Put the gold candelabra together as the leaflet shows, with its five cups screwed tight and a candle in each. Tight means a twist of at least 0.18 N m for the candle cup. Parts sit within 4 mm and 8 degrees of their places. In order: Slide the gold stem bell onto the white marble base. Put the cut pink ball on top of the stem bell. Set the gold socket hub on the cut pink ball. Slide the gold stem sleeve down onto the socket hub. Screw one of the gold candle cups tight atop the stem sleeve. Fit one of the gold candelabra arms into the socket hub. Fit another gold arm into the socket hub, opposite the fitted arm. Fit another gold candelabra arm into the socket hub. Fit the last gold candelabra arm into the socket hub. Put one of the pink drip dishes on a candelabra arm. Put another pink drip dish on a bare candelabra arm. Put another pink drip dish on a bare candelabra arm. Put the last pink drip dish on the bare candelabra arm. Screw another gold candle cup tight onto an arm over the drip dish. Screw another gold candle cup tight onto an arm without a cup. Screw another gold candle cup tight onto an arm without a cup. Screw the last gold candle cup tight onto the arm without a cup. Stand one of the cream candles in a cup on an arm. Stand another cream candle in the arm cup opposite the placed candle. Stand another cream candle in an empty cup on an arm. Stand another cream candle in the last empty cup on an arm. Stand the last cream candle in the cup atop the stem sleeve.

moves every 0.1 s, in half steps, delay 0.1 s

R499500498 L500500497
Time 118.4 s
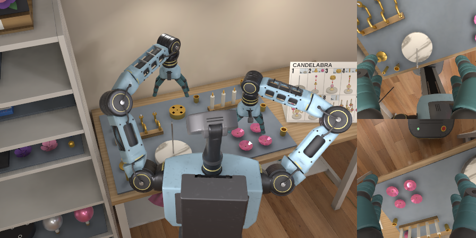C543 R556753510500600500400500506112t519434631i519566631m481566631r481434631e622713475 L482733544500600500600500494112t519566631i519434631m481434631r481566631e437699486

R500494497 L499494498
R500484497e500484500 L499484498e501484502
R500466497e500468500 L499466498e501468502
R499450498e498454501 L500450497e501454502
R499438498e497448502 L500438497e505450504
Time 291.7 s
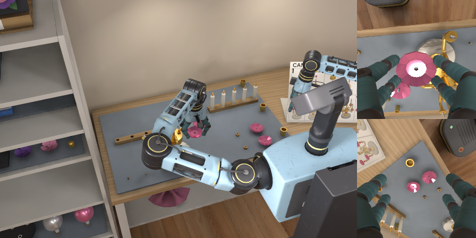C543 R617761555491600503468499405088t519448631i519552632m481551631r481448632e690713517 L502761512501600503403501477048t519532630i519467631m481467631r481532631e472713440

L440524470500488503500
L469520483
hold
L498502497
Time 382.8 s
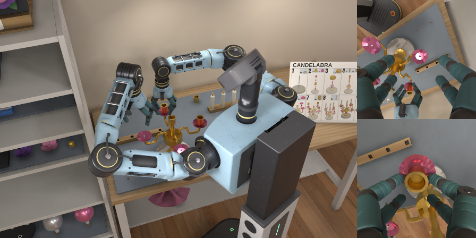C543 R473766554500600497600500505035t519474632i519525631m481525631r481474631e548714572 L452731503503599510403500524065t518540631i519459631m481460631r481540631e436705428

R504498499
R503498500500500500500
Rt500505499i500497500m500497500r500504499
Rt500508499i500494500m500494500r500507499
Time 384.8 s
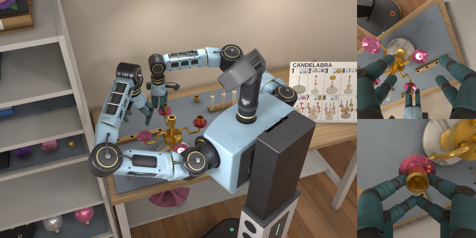C543 R468766561500600497473497404023t519482630i519521631m481505626r481495626e545712568 L451731503503599510403500524065t518540631i519459631m481460631r481540631e436705428

R517500515500636497500
R520498513500636497500
R522498509500636497500e516484508
R524498505500634497500t500525488m500476484r500524484e518480507
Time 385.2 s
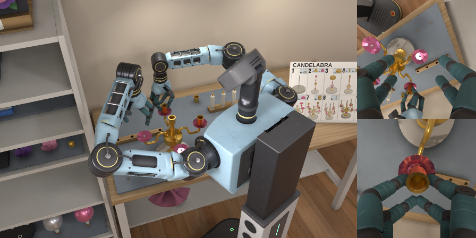C543 R471767563500600497410499456023t519482630i519521631m481505626r481495626e547710570 L452731503503599510403500524065t518540631i519459631m481460631r481540631e436705428

R526498501500634497500e518478507
R525498496499634496500e516482505
R524500492499636496500e514478502
R520498487500636497500e512478499
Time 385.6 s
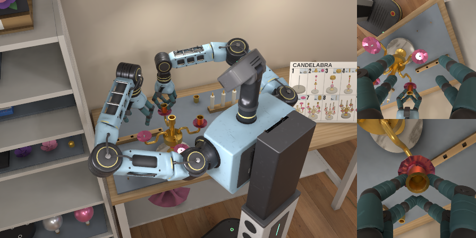C543 R475767563500600498407501536023t519482630i519521631m481505627r481495626e551706571 L452731503503599510403500524065t518540631i519459631m481460631r481540631e436705428

R518498484500636497500e509476496
R514498482500634497500e504476492
R510498480499634498500e502476489
R504498479499636498500e496476485
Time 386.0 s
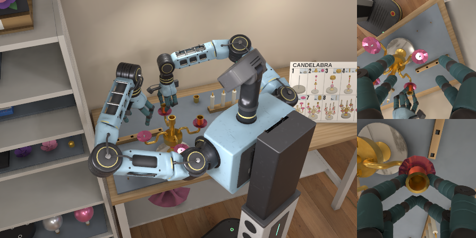C543 R477767560500600498465502594023t519482630i519521631m481505627r481495626e553701571 L451731503503599510403500524065t518540631i519459631m481460631r481540631e436705428

R501498479499636498500e493476480
R497498480499636496500e487478477
R494498482499636496500e483480475
R488498484500636497500e481480472
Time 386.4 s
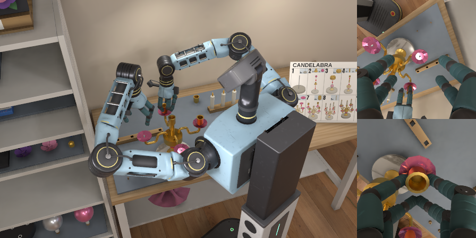C543 R477767557500600498546502589023t519482630i519521631m481505627r481495626e552697567 L451731503503599510403500524065t518540631i519459631m481460631r481540631e436705428

R486498488500632497500e480482470
R490498493499596498500
R495498496500552500500
hold
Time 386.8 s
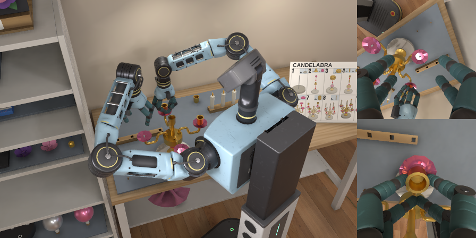C543 R474766554500600497593501537023t519482630i519521631m481505627r481495626e549693562 L451731503503599510403500524065t518540631i519459631m481460631r481540631e436705428

hold
hold
R504498499500498500500t500522491i500465482m500479487r500520487
R504498499500494500500t500509497i500484494m500491495r500509495
R506500501500488500500t500499500i500501500m500501500r500499500
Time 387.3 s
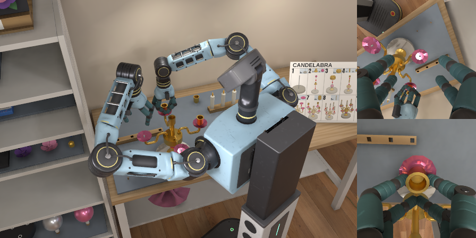C543 R474766554500600498594501534023t519482630i519521631m481505627r481495626e548693562 L452731503503599510403500524065t518540631i519459631m481460631r481540631e436705428

R506500501498482501500t500497500i500503500m500503500r500497500
R508500501500470503500t500496500i500504500m500504500r500496500
R511498504500454503500t500493500i500506500m500513502r500487502
R513498508500422503500m500514503r500486503e509510516
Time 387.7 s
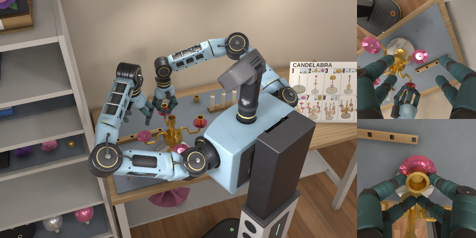C543 R474767554500600497590501543029t519479630i519524631m481508627r481492627e549694563 L451731503503599510403500524065t518540631i519459631m481460631r481540631e436705428

R516498511500392503500t500498500i500501500m500513503r500487503e511516522
R517498515500374503500i500498500m500509502r500491502e513520523
R515498519501368504500t500501501e512526526
R510498520501368504500r500497501e510528523
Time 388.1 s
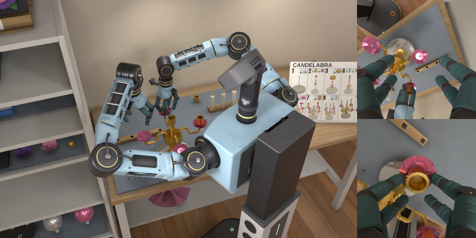C543 R476766556500600497551503586037t519474630i519527631m481522630r481478630e551696567 L451731503503599510403500524065t518540631i519459631m481460631r481540631e436705428

R506500521501366504500m500502501r500498501e503526518
R500500520500366503500
R496498521500366503500
R492500519500366503500
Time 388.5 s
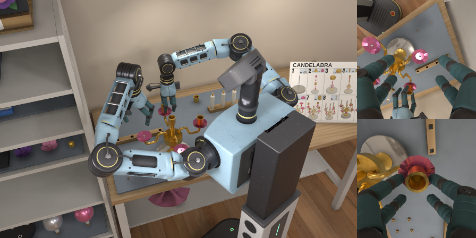C543 R477766560500600497471503596035t519474631i519526631m481525631r481475631e553700570 L452731503503599510403500524065t518540631i519459631m481460631r481540631e436705428

R489500516501366504500e487526502
R486500511501366504500e483522498
R483498508501366504500e481520495
R482500503501368504500e480520493
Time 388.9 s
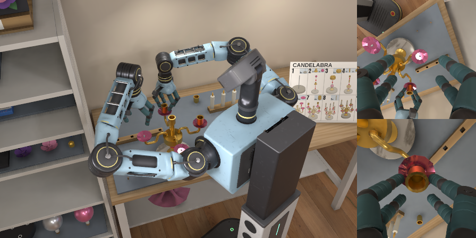C543 R475766563500600497410501543035t519474631i519526631m481526631r481475631e551705571 L451731503503599510403500524065t518540631i519459631m481460631r481540631e436705428

R482500499501368504500e478520491
R484500495501366504500e477518490
R483498491501366504500e479518489
R486498488500366503500e482518489
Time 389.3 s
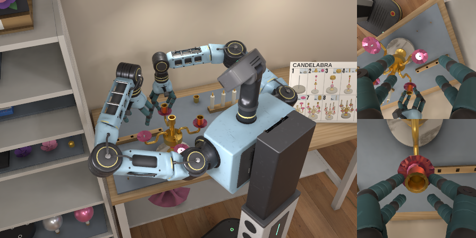C543 R471766563500600497407499463035t519474631i519526631m481526631r481475631e548709570 L451731503503599510403500524065t518540631i519459631m481460631r481540631e436705428

R488498484500366503500e482516489
R494498482501366504500e485514494
R497500480501366504500e491510494
R501498479501366504500e496508498
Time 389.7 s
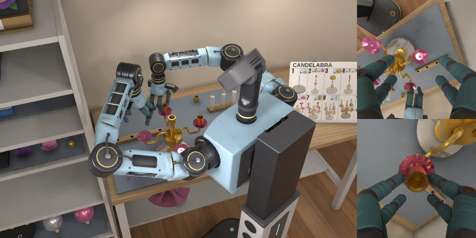C543 R468766561500600497465497406035t519474631i519526631m481526631r481475631e545711568 L451731503503599510403500524065t518540631i519459631m481460631r481540631e436705428

R506498478500366503500e497508500
R509498478500366503500e498508501
R513498480500368503500e504510505
R517498482499368506500e507508510
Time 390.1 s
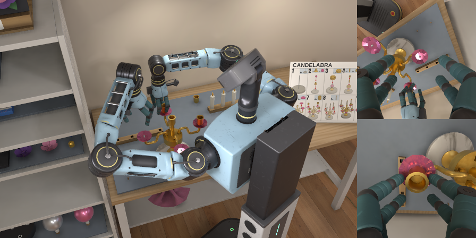C543 R469766557500600497546498411035t519474631i519526631m481526631r481475631e545713568 L452731503503599510403500524065t518540631i519459631m481460631r481540631e436705428

R520498487499366506500e510508513
R522498493501366504500e512508513
R524500495500374503500e511508512
R518500497498412501500
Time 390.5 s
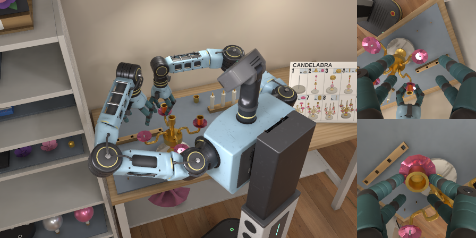C543 R471766555500600498597500474035t519474631i519526631m481526631r481475631e547714571 L452731503503599510403500524065t518540631i519459631m481460631r481540631e436705428

hold
R504498499500488500500
hold
hold
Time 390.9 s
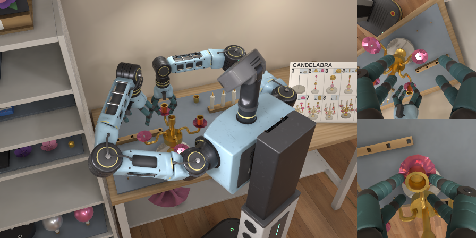C543 R473766554500600497599500513035t519474631i519526631m481526631r481475631e548715572 L451731503503599510403500524065t518540631i519459631m481460631r481540631e436705428

Rt500511500i500489500m500489500r500511500
R503500500501502502500t500507498i500490498m500490498r500510498
R503500500501504502500t500505500i500496500m500496500r500504500
R500500500500508500500t500503499i500497499m500497499r500503499
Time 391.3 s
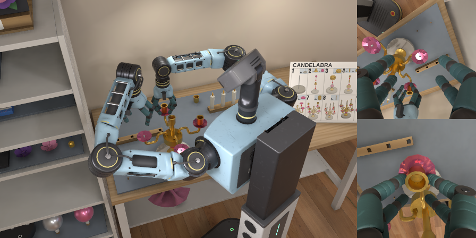C543 R473766554500600497599500512026t519480632i519522631m481519631r481481631e548714572 L451731503503599510403500524065t518540631i519459631m481460631r481540631e436705428

R498500501500524500500t500514495i500482493m500484494r500515494
R496502501502544499500t500523490i500467484m500470485r500529485
R491502502502578499500t500528486i500459476m500465478r500534479
R486500505500608497500m500476484r500524484e485496487
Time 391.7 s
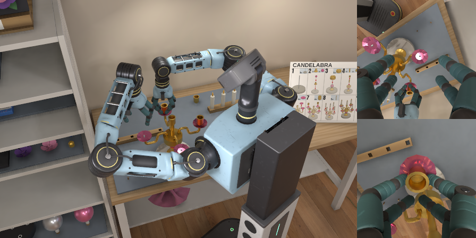C543 R472766554500600498600500499024t519481631i519521631m481506626r481494626e547715571 L451731503503599510403500524065t518540631i519459631m481460631r481540631e436705428

R484500509499628498500i500459476e485492487
R485500514499634498500e488490487
R489500516500634497500e492494489
R493500518500634497500e494496492
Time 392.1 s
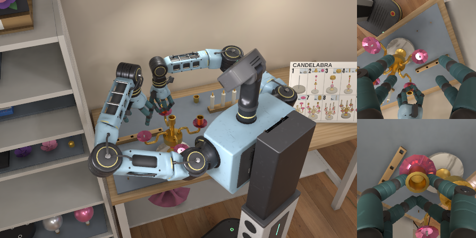C543 R469766556500600497574498433023t519482630i519521631m481505626r481495626e545713569 L451731503503599510403500524065t518540631i519459631m481460631r481540631e436705428

R497500520502634499500e496492495
R501500522502636499500
R506500521500636497500
R510500520500636497500e504492502
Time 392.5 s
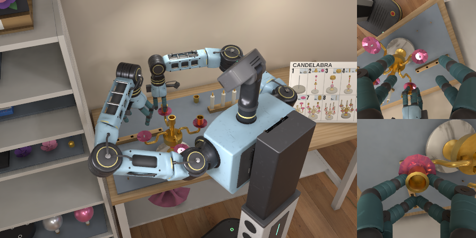C543 R468767559500600498500498400023t519482630i519521631m481505626r481495626e545712568 L451731503503599510403500524065t518540631i519459631m481460631r481540631e436705428

R513500518500634497500e511488504
R518500514502634499500e513486508
R521500511500636497500e517488509
R523500507500636497500e517486509
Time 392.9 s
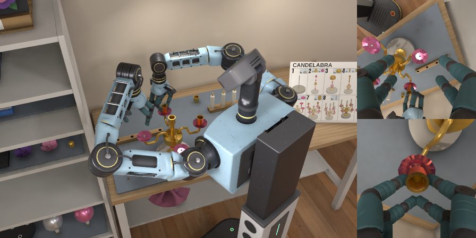C543 R470767563500600498426498433023t519482630i519521631m481505626r481495626e546710569 L451731503503599510403500524065t518540631i519459631m481460631r481540631e436705428

R524500502500636497500e516484508
R524500499500636497500e518482507
R524498495500634497500e516484505
R523498490500634497500e514480502
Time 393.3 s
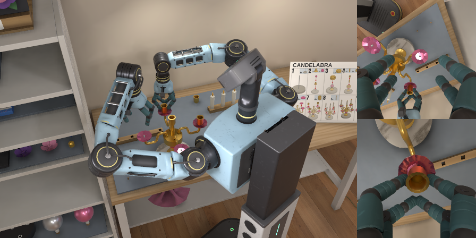C543 R473767564500600498401500511023t519482630i519521631m481505626r481495626e550707571 L452731503503599510403500524065t518540631i519459631m481460631r481540631e436705428

R520498487500636497500e512478499
R518500484499636498500e509476496
R513500480499636498500e504476492
R509498478499636498500e499478488
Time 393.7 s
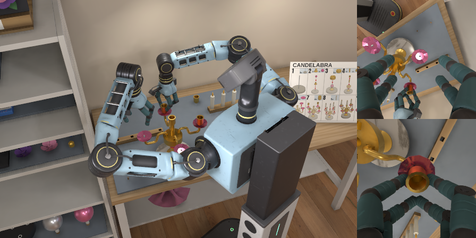C543 R477767561500600498442502581022t519482630i519521631m481505626r481495626e552703571 L452731503503599510403501524065t518540631i519459631m481460631r481540631e436705428

R504498479500636497500e493478485
R500498480500634497500e490478480
R495498481500634497500e486478478
R491500482499636498500e483480475
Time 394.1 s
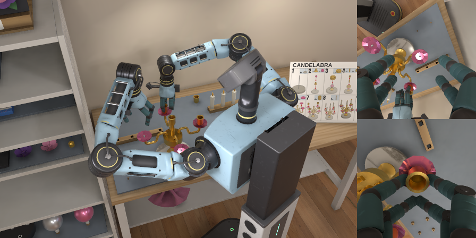C543 R477767558500600498521502598022t519482630i519521631m481505626r481495626e552698569 L451731503503599510403500524065t518540631i519459631m481460631r481540631e436705428

R488498484499636498500e481480472
R486500488499628498500e481484472
R492498493499588498500
R498500497500544500500
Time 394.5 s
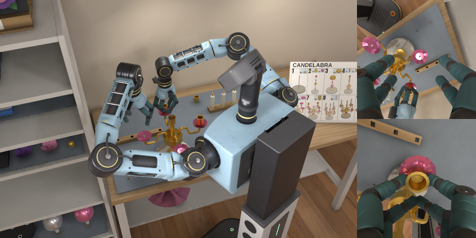C543 R475767555500600498586501550022t519482630i519521631m481505626r481495626e549694564 L451731503503599510403500524065t518540631i519459631m481460631r481540631e436705428

R502500499500514500500
hold
hold
R504500499500496500500t500520492i500468484m500482489r500518489
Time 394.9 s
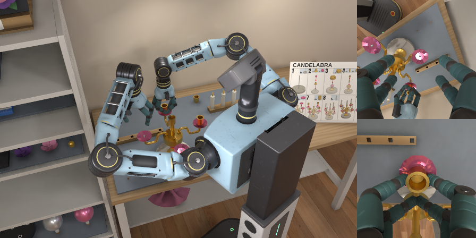C543 R474767554500600498595501532022t519482630i519521631m481505626r481495626e548694562 L452731503503599510403500524065t518540631i519459631m481460631r481540631e436705428

R504500499500494500500t500507498i500488496m500494497r500506497
R506500501500490500500t500499500i500501500m500501500r500499500
R506500501500484500500t500497500i500503500m500503500r500497500
R508498501500470503500t500495500i500505500m500505500r500495500
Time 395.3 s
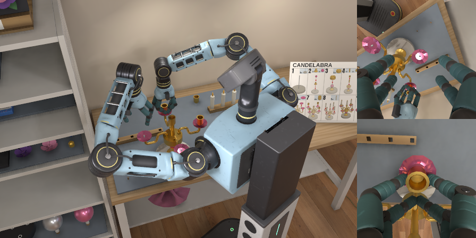C543 R474767554500600498594500535025t519481631i519522631m481506627r481494626e549694563 L451731503503599510403500524065t518540631i519459631m481460631r481540631e436705428

R510498503500452503500t500494500i500506500m500513503r500488503
R513498508500420503500i500504500m500515504r500486504
R517498512500390503500t500498500i500499500m500513503r500487504e511516522
R515498516500370503500i500498500m500509502r500491502e513520523
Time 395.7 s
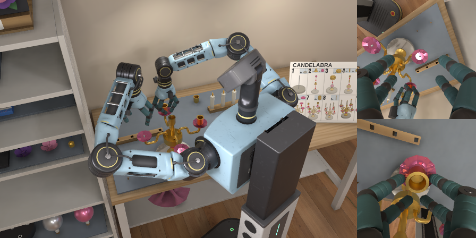C543 R475767555500600498580501560037t519475631i519527631m481516629r481484628e550695565 L452731503503599510403500524065t518540631i519459631m481460631r481540631e436705428

R515498519500364503500r500495501e510524523
R509500521500362503500r500497501e507530522
R506500521500362503500e503528518
R499500521500362503500e500528513
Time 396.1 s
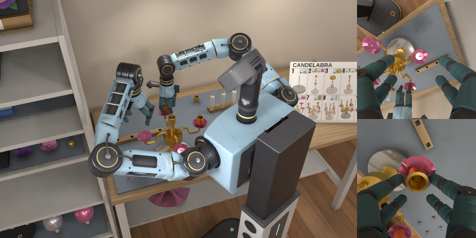C543 R477766558500600498510502599035t519474631i519526631m481524631r481476631e553699569 L452731503503599510403500524065t518540631i519459631m481460631r481540631e436705428

R496500521500362503500e494528509
R491498517500362503500e488528504
R488500514501362504500e487528502
R486500511501362504500e484526499
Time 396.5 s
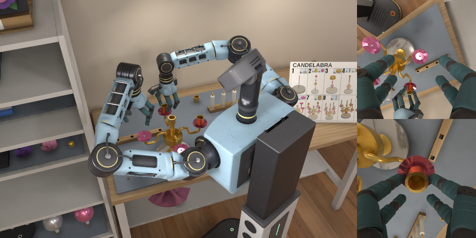C543 R476766562500600497432502573035t519474631i519526631m481525631r481475631e552704571 L451731503503599510403500524065t518540631i519459631m481460631r481540631e436705428

R483500508501360504500e479524496
R481498502500360503500e478522491
R480500497500362503500e477522490
R482498493500362503500e479520489
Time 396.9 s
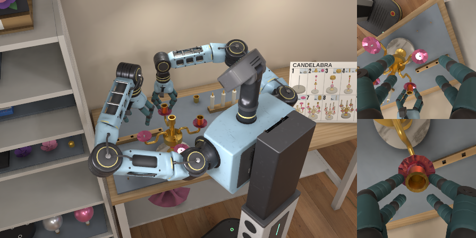C543 R473767564500600498400500495035t519474631i519526631m481525631r481475631e549708571 L452731503503599510403500524065t518540631i519459631m481460631r481540631e436705428

R484500489501362504500e479516489
R486498485501362504500e482514489
R489498483501362504500e483512491
R494498479500362503500e490512493
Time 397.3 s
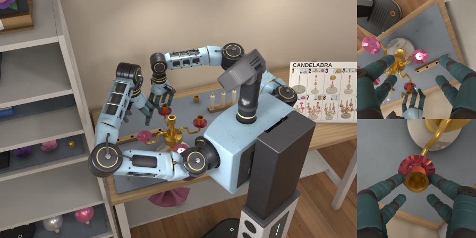C543 R469767562500600498438498422035t519474631i519526631m481525631r481475631e546711569 L451731503503599510403500524065t518540631i519459631m481460631r481540631e436705428

R499498478500362503500e491510494
R503498478500362503500e496510498
R509500478500362503500e498508501
R513500480498362504500e505510506
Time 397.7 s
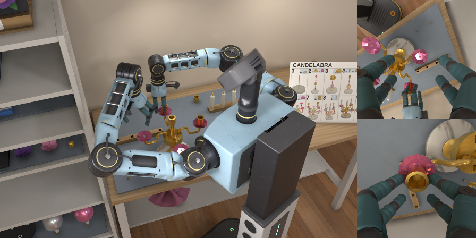C543 R468766558501600498519498402035t519474631i519526631m481525631r481475631e544713568 L451731503503599510403500524065t518540631i519459631m481460631r481540631e436705428

R515498483498370504500e506508508
R513498488500408503500
R508498494
hold
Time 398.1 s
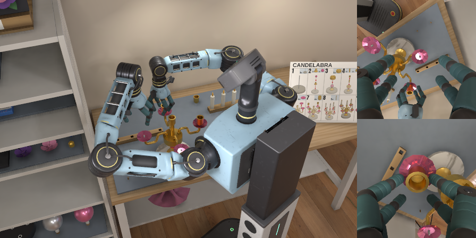C543 R470766555500600497582498443035t519474631i519526631m481525631r481475631e545714570 L452731503503599510403500524065t518540631i519459631m481460631r481540631e436705428

hold
hold
Rt500511500i500489500m500490500r500511500
R504498502500502500500t500506499i500490498m500491498r500510498
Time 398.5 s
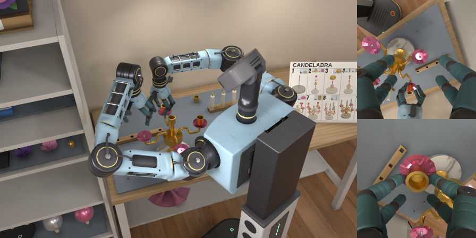C543 R470766555500600498585498448035t519475631i519525631m481525631r481475631e545714570 L451731503503599510403501524065t518540631i519459631m481460631r481540631e436705428

R503500500500504500500t500502500i500497500m500497500r500504500
R501500502500508500500i500501500m500496501r500504500
R500500503500524500500
R499500506500542500500
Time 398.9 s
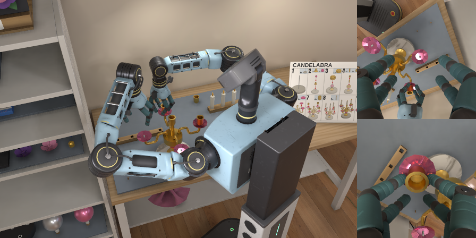C543 R470766555501600497583498445028t519478631i519523631m481518631r481483631e545714569 L452731503503599510403500524065t518540631i519459631m481460631r481540631e436705428

R496500508500564500500t500509498i500484495m500488495r500513495
R494500509500578500500t500519493i500469486m500475486r500526486
R496500511499588498500t500526488i500460477m500466477r500534477e492494493
R497500512500592497500m500475482r500525482e497490492
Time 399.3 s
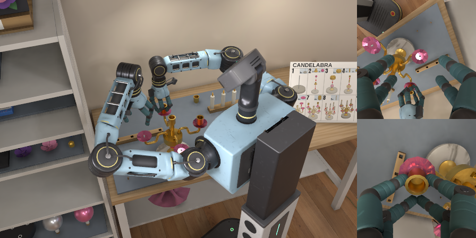C543 R469767557500600497555498417023t519481630i519520631m481506627r481495627e545714569 L452731503503599510403500524065t518540631i519459631m481460631r481540631e436705428

R498500514500594497500t500525488i500460477m500474483r500525483
R499498516502594499500
R502498516502596499500
R505498516502590499500e503494500
